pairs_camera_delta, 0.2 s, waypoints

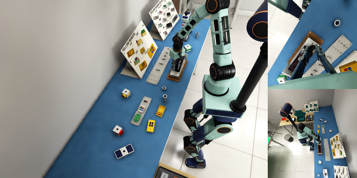R 323 -167 1573, 8 63 77, -88 41 -24, 23. Base. Camera 2036, -8 -63 -77

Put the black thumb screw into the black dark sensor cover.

position x=+1 y=+10 z=+9 rotation rx=+0.1 ry=-0.7 rz=-0.9 grip=-10 | base forward=+0 left=+0 turn_left=+0.0
